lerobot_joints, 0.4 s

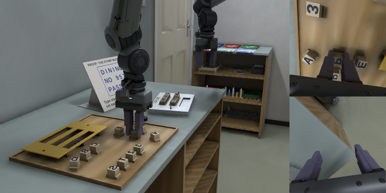R joints 33 70 -72 127 -69 -35 -7, 249 -309 113, 0 0 -100, -59 -81 0, 74. L joints 67 69 -123 108 -38 -23 31, 275 388 30, 0 0 -100, 100 0 0, 20. Torso joints 579. Base. Camera -116 1145 382, 41 -87 -28, -91 -42 -1
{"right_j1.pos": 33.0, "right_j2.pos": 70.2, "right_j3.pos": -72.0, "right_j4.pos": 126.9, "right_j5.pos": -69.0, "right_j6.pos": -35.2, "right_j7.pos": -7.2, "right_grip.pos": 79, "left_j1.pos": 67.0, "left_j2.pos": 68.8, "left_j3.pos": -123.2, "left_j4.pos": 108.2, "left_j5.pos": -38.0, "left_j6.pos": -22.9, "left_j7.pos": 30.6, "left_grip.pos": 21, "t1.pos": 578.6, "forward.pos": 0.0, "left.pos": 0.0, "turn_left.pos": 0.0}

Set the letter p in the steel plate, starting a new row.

{"right_j1.pos": 33.0, "right_j2.pos": 70.2, "right_j3.pos": -72.0, "right_j4.pos": 126.9, "right_j5.pos": -69.0, "right_j6.pos": -35.2, "right_j7.pos": -7.2, "right_grip.pos": 79, "left_j1.pos": 68.8, "left_j2.pos": 71.1, "left_j3.pos": -122.2, "left_j4.pos": 111.4, "left_j5.pos": -41.2, "left_j6.pos": -23.5, "left_j7.pos": 31.5, "left_grip.pos": 11, "t1.pos": 578.7, "forward.pos": -0.1, "left.pos": 0.1, "turn_left.pos": 0.0}
